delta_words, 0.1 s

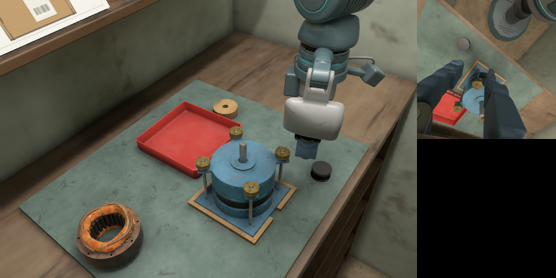R 133 400 415, -3 100 -7, -30 -8 -95, 46. Camera 545, -4 66 75, 100 6 0

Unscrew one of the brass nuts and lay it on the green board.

R left 38 up 8 near 20 tipnear 1 cw 26 tipleft 1
